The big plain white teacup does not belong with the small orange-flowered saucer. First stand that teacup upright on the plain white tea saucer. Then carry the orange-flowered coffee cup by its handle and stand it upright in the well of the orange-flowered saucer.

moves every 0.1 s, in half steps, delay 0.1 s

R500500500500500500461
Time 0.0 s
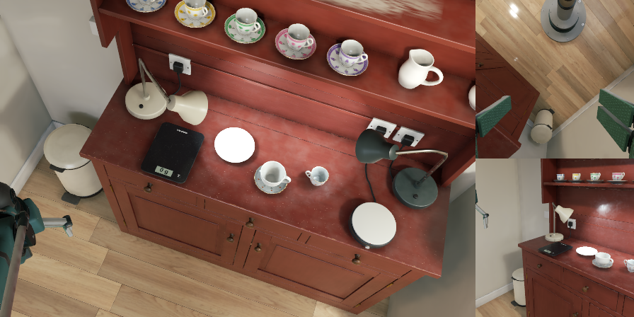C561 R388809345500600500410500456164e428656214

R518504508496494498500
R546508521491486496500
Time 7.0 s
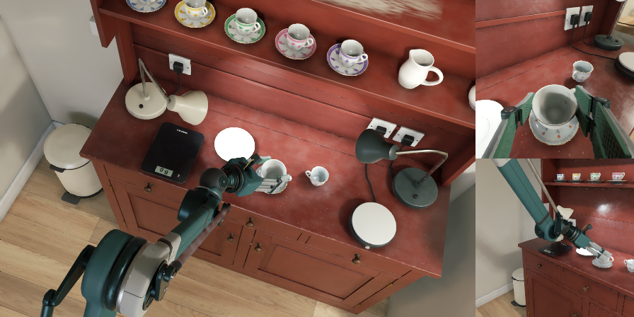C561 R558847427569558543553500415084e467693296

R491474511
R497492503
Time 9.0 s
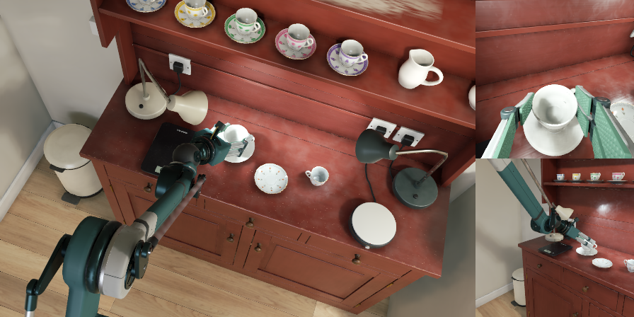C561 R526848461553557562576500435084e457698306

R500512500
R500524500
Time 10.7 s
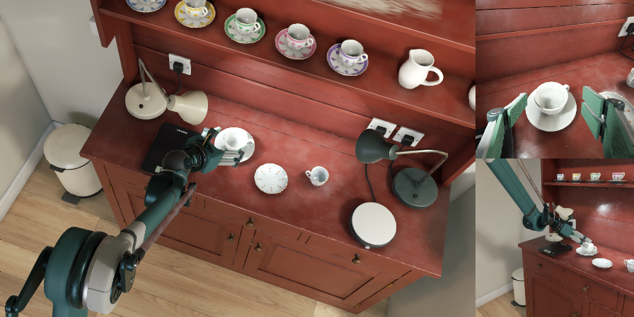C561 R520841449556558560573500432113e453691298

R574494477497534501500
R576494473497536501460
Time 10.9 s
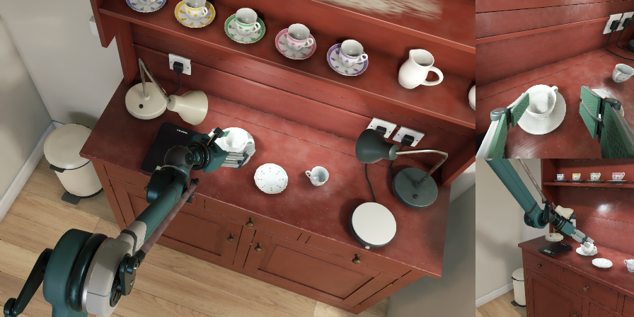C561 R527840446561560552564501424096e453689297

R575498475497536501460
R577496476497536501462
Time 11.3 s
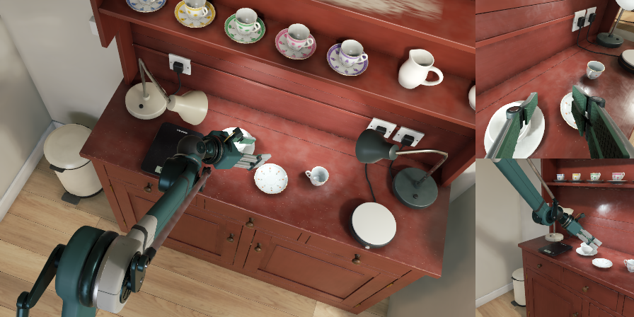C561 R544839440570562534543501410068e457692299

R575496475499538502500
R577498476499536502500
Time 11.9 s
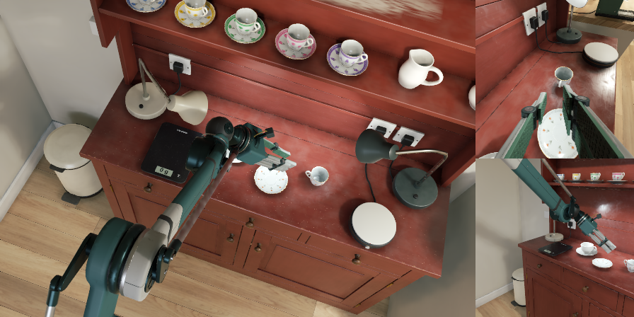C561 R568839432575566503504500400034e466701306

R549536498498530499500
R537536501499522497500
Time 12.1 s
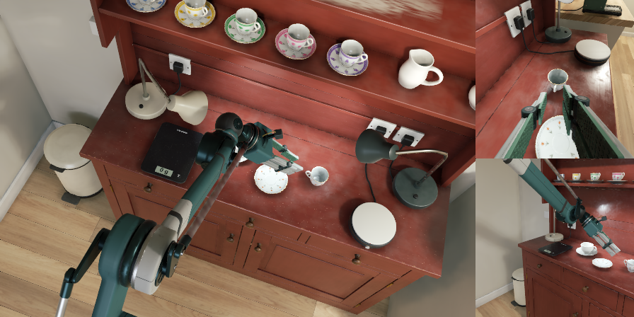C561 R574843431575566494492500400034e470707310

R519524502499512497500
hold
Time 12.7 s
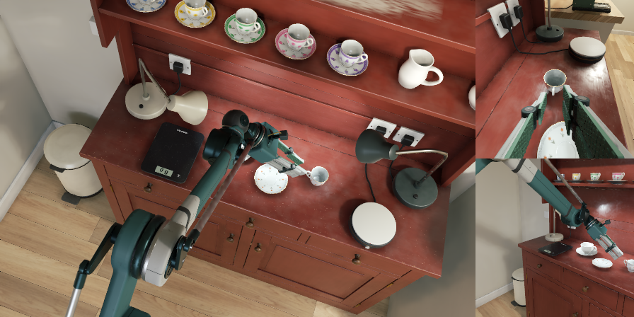C561 R579847431575565488484500401034e473715316

R540536494
R528524495
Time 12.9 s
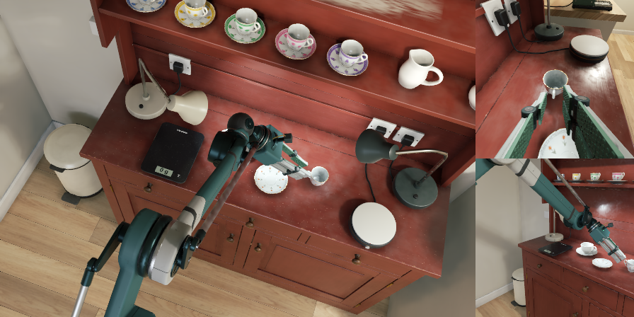C561 R583852431574565487483500401034e476718317

R517514497
hold
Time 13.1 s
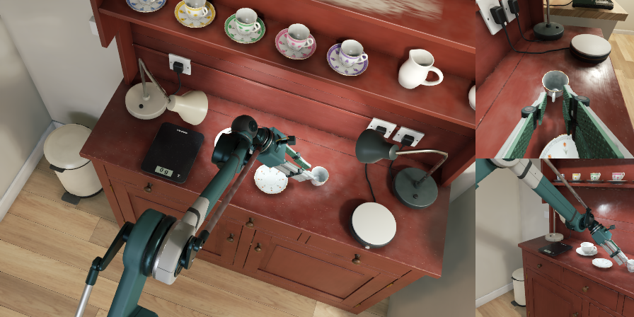C561 R586854430574565487483500401034e478720318

R498498499
R500502500502500501466
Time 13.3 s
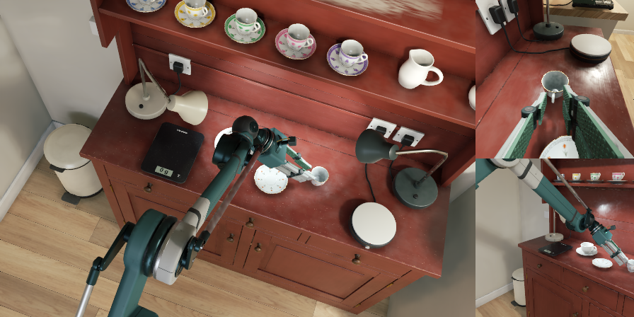C561 R586854430574565487483500401034e478720318

R500500500
hold
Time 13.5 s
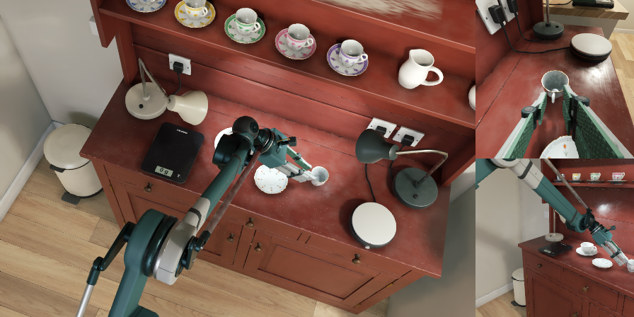C561 R586854430574566487483500401034e478720318

hold
hold
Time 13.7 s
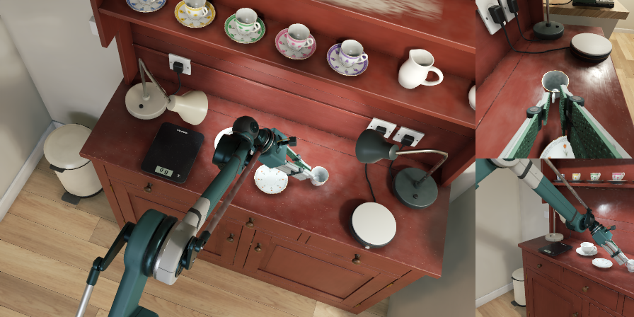C561 R586854430574566487483500401010e478720318

hold
hold
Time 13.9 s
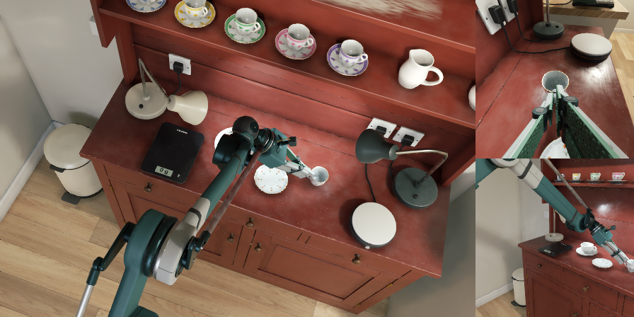C561 R586854430574566487483500401004e478720318

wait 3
R498472499
R496446500
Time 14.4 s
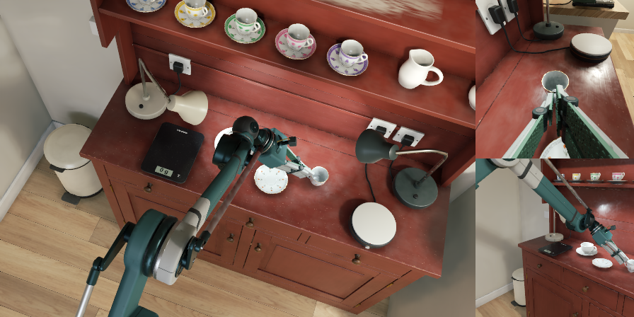C561 R586854430574566487483500401004e478720318

R487440499
R482452501
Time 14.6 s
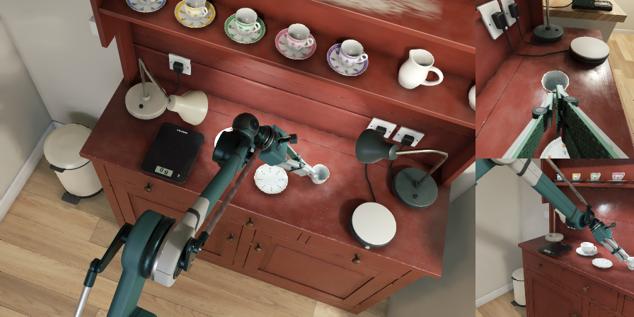C561 R586848430574566487483500401004e477717316

R487472501
R496492500
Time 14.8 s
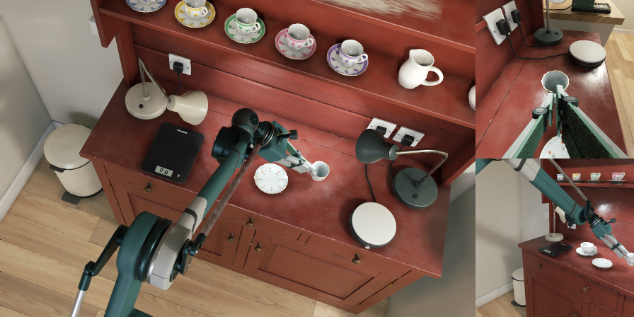C561 R584843430574567488483500401004e476713313

hold
R500498500
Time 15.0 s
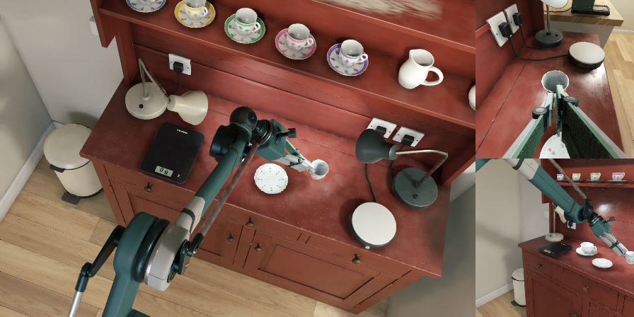C561 R583842430574566488483500401004e475713313

hold
hold
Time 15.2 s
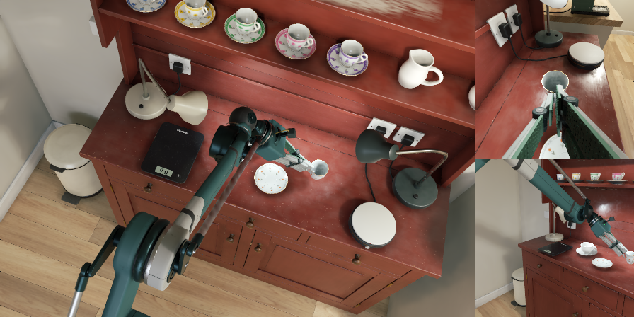C561 R583841430574566487483500401004e475713313

R483500494498490499500
R466500489498478499500
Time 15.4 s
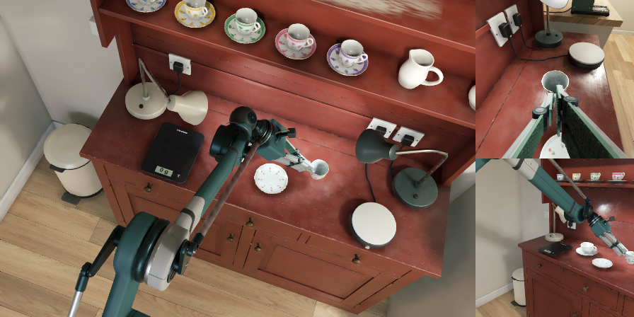C561 R583841430574566487483500401004e475713313

R452498485501470498500
R448500485502468501500
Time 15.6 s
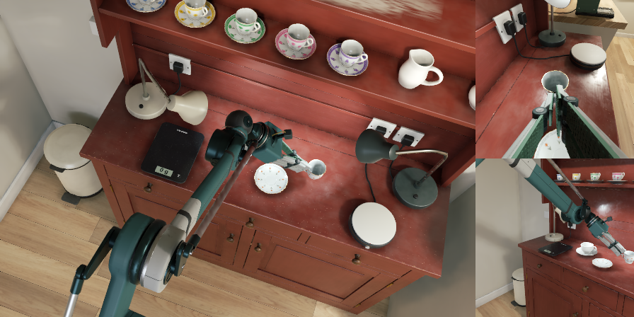C561 R580841429576565493491499400004e473709311

R444498483501468503500
R446500484498466504500
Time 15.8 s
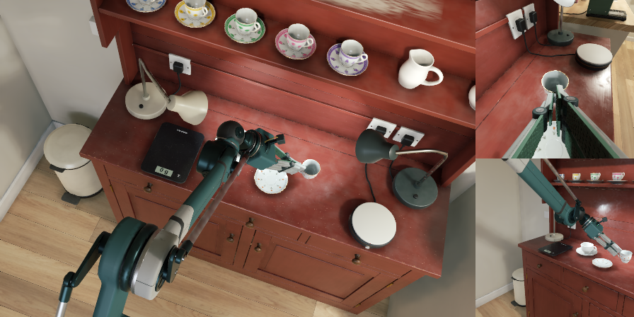C561 R574841427576564503504500400004e470702306

R444500483498466504500
R444498483499466502500
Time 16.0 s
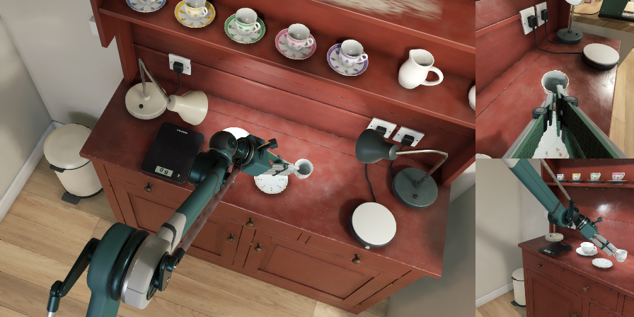C561 R568842426575565513517500401004e467697301

R444500483499466502500
R446502484498466504500
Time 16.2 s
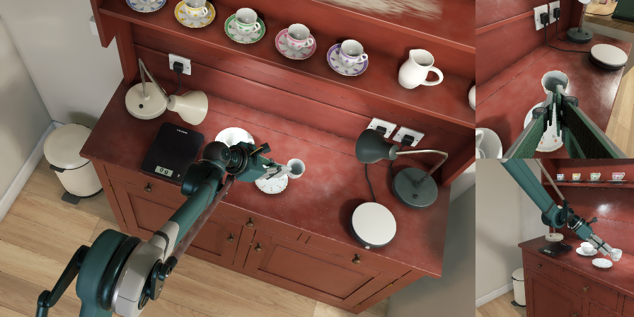C561 R561841424573565523530500405004e465692296

R446504484501468503500
R450512484501470503500
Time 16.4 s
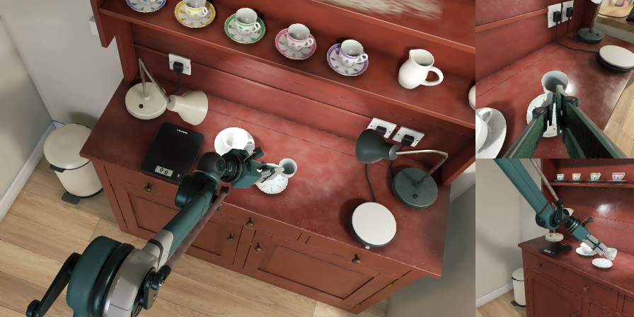C561 R555842422569565531542499409004e463688292

R464526488499476502500
R483536494498486504500
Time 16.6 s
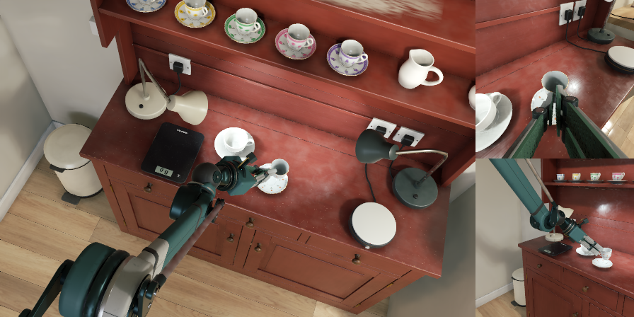C561 R549843420565564540552500415004e462685289

R494528499
hold
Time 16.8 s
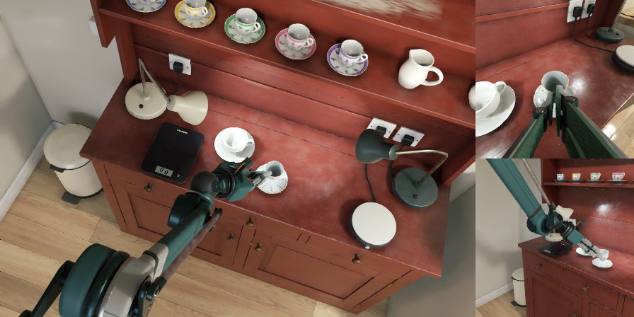C561 R547847419563565544557500418004e463686289

R500500500
hold
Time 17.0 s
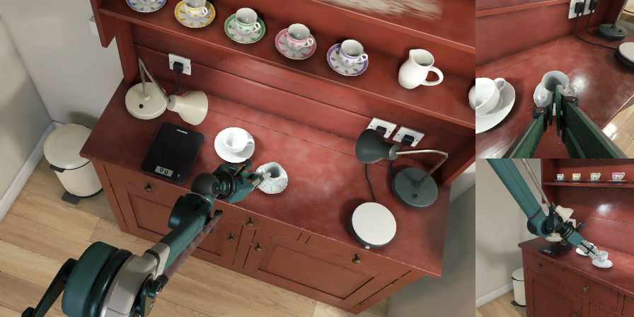C561 R547848419562565544557500418004e463686290

R500502500
R500512500
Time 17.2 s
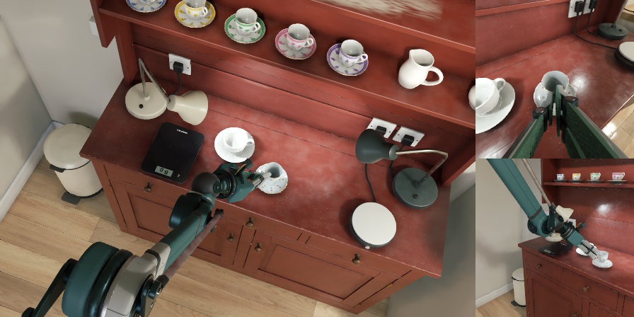C561 R547848419562566543557500418004e463686290

R500524500
R500524500
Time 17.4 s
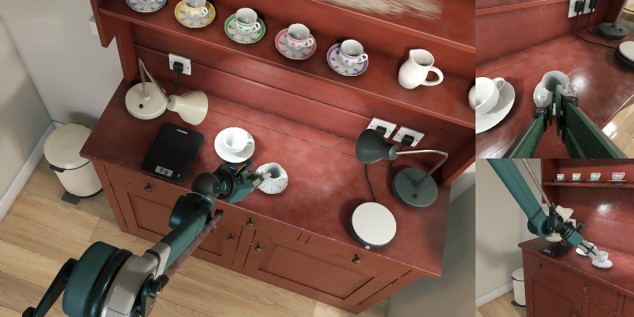C561 R547849419562566543557500418004e463687290

R500518500500500500528
R500510500
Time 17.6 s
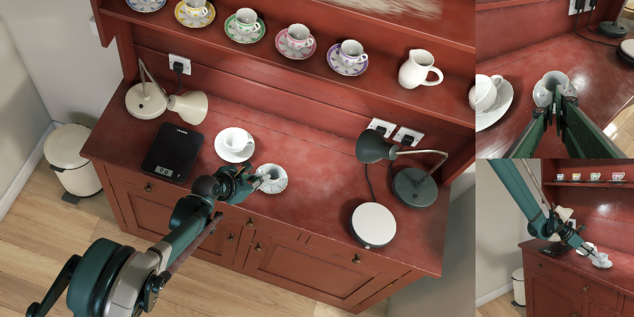C561 R547852419562565544557500418004e464688292

hold
hold
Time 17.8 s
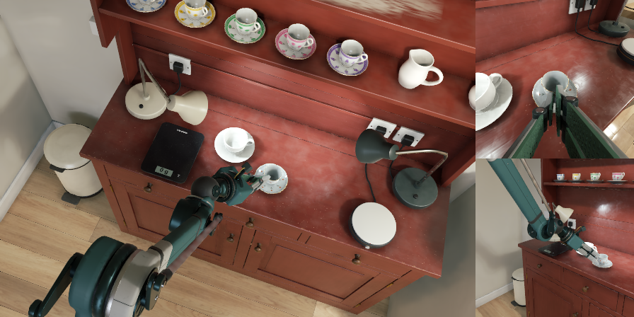C561 R547853419562565544557500418004e464689293

hold
hold
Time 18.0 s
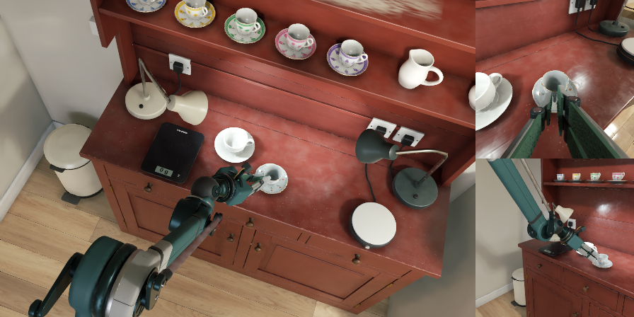C561 R547853419562565544557500418020e464689293

R500500500
hold
